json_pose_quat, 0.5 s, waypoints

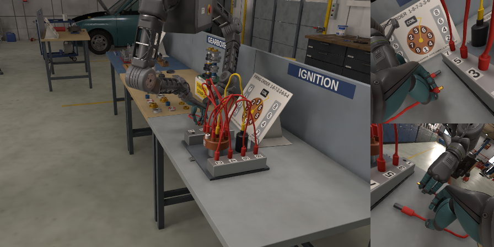R -112 -116 862, -6 8 -99, 83 55 0, 28, tips 15 25 125, 21 68 126, 4 68 125, -12 69 122. L -74 -18 859, -7 12 -99, 84 55 1, 10, tips 15 -33 124, 22 -58 126, 4 -59 124, -13 -54 122. Base. Camera -459 1467 1500, 27 -88 -39, -95 -30 2
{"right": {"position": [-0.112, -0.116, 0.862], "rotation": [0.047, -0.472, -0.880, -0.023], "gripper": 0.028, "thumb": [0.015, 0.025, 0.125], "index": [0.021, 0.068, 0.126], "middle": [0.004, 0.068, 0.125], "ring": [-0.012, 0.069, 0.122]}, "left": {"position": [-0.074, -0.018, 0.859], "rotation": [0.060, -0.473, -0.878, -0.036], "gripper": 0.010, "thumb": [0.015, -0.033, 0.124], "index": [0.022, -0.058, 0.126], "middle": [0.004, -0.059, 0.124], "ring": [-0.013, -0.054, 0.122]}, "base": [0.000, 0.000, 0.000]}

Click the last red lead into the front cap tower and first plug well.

{"right": {"position": [-0.133, -0.071, 0.853], "rotation": [0.046, -0.472, -0.880, -0.023], "thumb": [0.015, 0.025, 0.124], "index": [0.021, 0.069, 0.126]}, "left": {"position": [-0.049, 0.003, 0.860], "rotation": [0.061, -0.473, -0.878, -0.036], "gripper": 0.000, "thumb": [0.017, -0.057, 0.115], "index": [0.020, -0.042, 0.119], "middle": [0.004, -0.054, 0.122], "ring": [-0.013, -0.052, 0.121]}}
